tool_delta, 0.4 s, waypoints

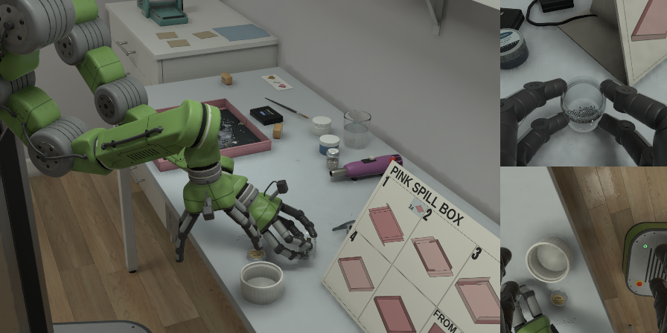R -52 738 1054, 14 99 2, -99 14 -8, 126, tips 18 -74 147, 18 74 146, -18 74 147, -18 -74 147. L 129 853 1225, 78 58 -22, -27 0 -96, 29, tips 19 22 146, 18 -23 146, -18 -22 146, -18 22 146. Base. Camera 1651, 1 48 88, 100 -1 0

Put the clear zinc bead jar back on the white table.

R500500500t500501499m500500499r500500499 L491500507500500500485t501484494i499523491m500519494r500478492 B500500500
